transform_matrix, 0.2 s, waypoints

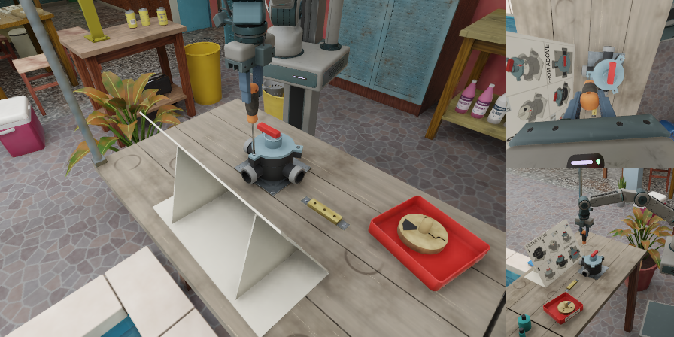R 676 252 266, 0 0 -100, -100 9 0, 30. Camera 1201 613 581, -63 -44 -65, -55 83 -3
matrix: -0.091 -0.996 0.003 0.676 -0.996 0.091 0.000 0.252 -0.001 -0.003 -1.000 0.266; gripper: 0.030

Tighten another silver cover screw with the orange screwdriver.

matrix: -0.465 -0.885 -0.006 0.676 -0.885 0.465 0.000 0.252 0.003 0.005 -1.000 0.263; gripper: 0.020
